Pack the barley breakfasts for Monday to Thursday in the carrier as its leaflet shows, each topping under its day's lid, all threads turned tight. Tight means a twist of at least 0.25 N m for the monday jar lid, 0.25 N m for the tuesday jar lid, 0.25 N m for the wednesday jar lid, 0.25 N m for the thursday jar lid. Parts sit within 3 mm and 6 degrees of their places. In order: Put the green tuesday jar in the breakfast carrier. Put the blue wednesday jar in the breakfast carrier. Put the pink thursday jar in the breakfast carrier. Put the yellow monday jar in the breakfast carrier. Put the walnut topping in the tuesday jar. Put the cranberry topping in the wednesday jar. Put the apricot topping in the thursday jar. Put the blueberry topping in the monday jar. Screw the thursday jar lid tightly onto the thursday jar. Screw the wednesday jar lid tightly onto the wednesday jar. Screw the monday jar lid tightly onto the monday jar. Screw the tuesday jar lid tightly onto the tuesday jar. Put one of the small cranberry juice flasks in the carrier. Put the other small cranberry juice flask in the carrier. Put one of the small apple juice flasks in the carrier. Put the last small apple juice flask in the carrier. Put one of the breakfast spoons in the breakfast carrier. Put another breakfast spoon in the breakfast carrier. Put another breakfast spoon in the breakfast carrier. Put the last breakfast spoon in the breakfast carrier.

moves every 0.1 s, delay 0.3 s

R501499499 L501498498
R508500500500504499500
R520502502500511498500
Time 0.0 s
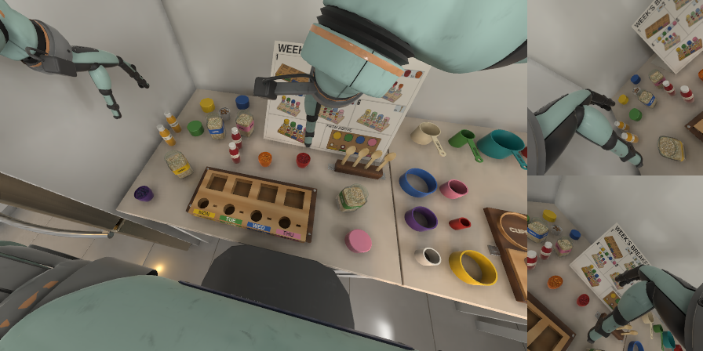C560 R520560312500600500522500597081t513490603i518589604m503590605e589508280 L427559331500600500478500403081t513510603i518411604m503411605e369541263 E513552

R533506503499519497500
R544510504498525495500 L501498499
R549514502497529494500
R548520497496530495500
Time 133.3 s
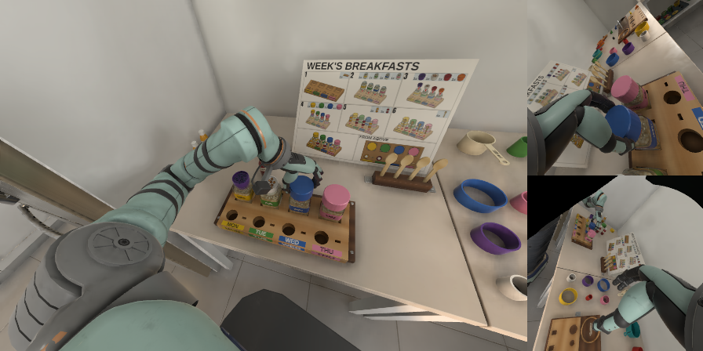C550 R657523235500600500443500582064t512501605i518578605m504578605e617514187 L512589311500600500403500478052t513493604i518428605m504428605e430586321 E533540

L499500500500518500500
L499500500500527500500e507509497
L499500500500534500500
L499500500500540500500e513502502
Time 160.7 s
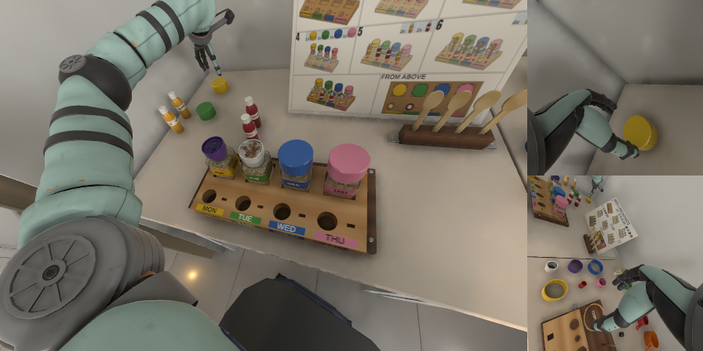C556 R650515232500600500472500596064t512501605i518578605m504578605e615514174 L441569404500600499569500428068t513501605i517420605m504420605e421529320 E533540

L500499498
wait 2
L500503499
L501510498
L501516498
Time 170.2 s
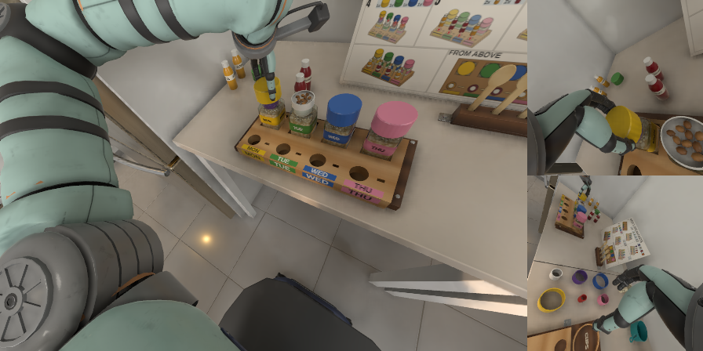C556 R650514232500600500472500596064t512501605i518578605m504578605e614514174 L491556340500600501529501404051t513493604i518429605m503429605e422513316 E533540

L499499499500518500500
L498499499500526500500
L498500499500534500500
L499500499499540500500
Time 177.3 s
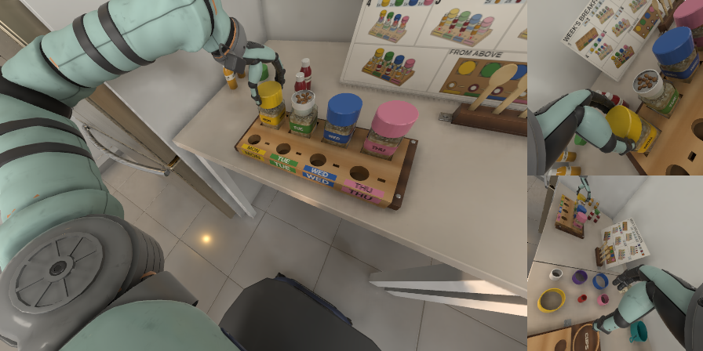C556 R650514232500600500472500596064t512501605i518578605m504578605e614514174 L491559340499600501422500437051t513493604i518429605m503429605e401523308 E533540

L499499499500546499500e518511516
L499499499500545500500
L499499499500537500500
L499499499500526500500t499483498
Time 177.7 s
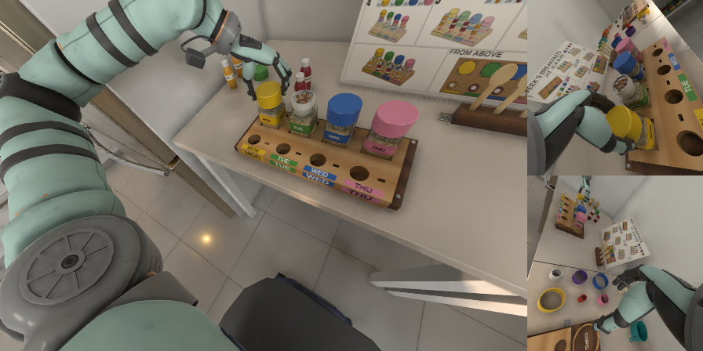C556 R650514232500600500472500596064t512501605i518578605m504578605e614514174 L491559340501600500400501504051t513493604i518429605m503429605e402526309 E533540

L499499499501515500500
L499499498501508500500
hold
hold
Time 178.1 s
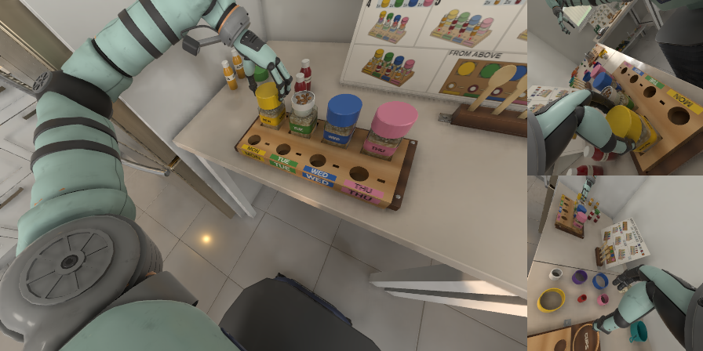C556 R650514232500600500472500596064t512501605i518578605m504578605e614514174 L491559340501600500413501548051t513493604i518429605m503429605e410530316 E533540

Lt501487499i500509499m500504499
Lt500496500i500503500m500501500
Lt500501500i500499500m500499500
Lt500501500i500499500m500499500
Lt500501500i500498500m500498500
Lt500502500i500497500m500497500
Lt500505500i500495500m500495500
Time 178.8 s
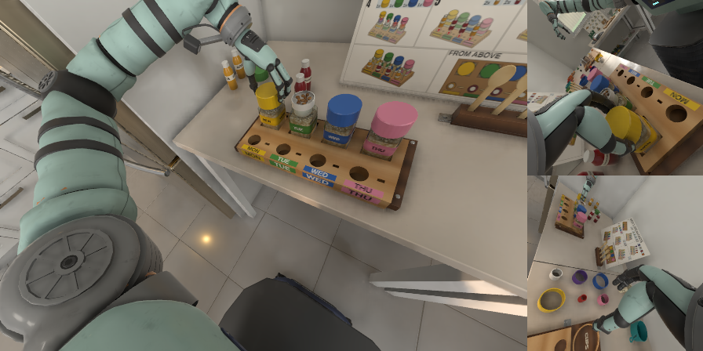C556 R650514232500600500472500596064t512501605i518578605m504578605e614514174 L491559340501600501416501554055t512496604i518428605m503428605e412531317 E533540

Lt501504500
Lt501502500
hold
L499498500500499500500
L499498500500491500500
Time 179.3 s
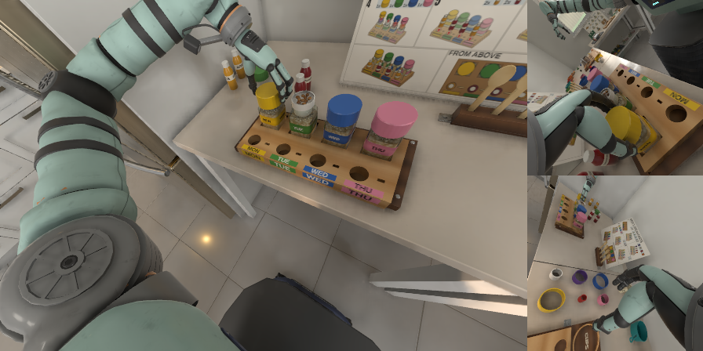C556 R650514232500600500472500596064t512501605i518578605m504578605e614514174 L491559340501600501416501554064t512499604i518423605m503423605e412531317 E533540

L499499499500482500500
L499499499500473500500
L499498499500466500500
L499498499500457500500
L499499500500449500500
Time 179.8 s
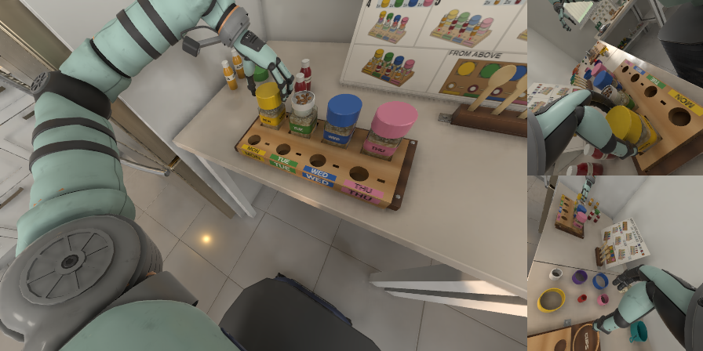C556 R650514232500600500472500596064t512501605i518578605m504578605e614514174 L491559340501600501409500542064t513499604i518423605m503423605e409530315 E533540

L499499500500446499500
L500498499500446499500
L500498499500446499500
L500498500501446500500e523495515
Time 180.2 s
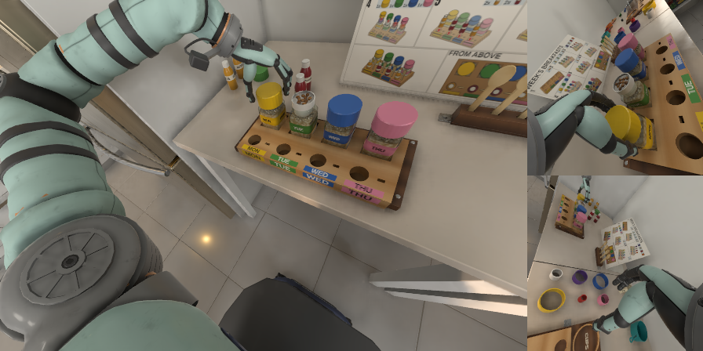C556 R650514232500600500472500596064t512501605i518578605m504578605e614514174 L491560340499600500402499478064t513499604i518423605m503423605e401525308 E533540

L499498501501445500500
L499498501501446500500
L499498500501455501500
L499497500501466502500
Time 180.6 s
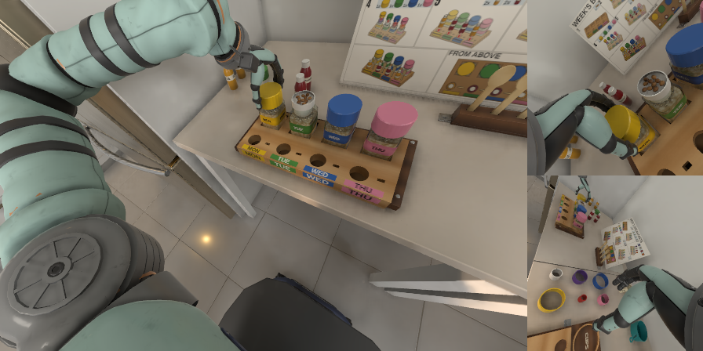C556 R650514232500600500472500596064t512501605i518578605m504578605e614514174 L491560340500600499450499413064t513499604i518423605m503423605e404522310 E533540

L499497499501477502500
L499498499500486501500
L499499500500493501500
hold
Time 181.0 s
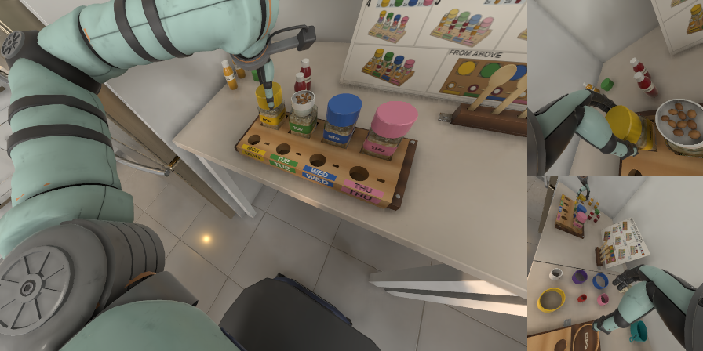C556 R650514232500600500472500596064t512501605i518578605m504578605e614514174 L491559340501600500511499401064t513499604i518423605m503423605e418518317 E533540

hold
L499498499
Lt500496500i500503500m500503500
Lt500490500i500509500m500509500
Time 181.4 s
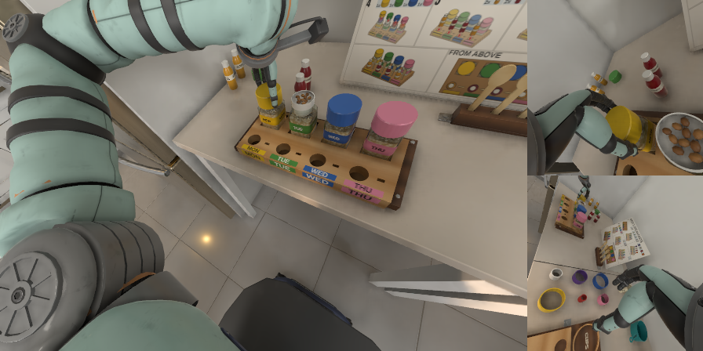C556 R650514232500600500472500596064t512501605i518578605m504578605e614514174 L491559340500600500530500405064t513499604i518423605m503423605e422515317 E533540

Lt500487500i500512500m500512500
Lt500487500i500512500m500512500
Lt500496500i500502500m500499500
Lt500489500i500505500m501500500
Lt501482499i499509500m501502499
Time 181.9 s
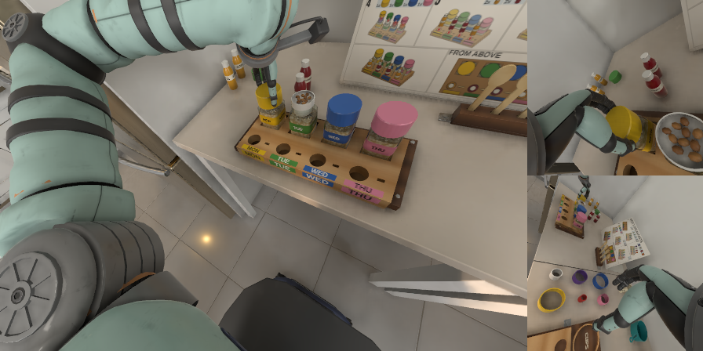C556 R650514232500600500472500596064t512501605i518578605m504578605e614514174 L491559340499600500529500404052t513494604i518429605m503430606e422515317 E533540

Li499510499m501504499
L499499500500501499500t501482498i499511499m500505499
L499499500500509499500
L499499499500518500500i500511499
L498499499500527500500
L499499499500534500500
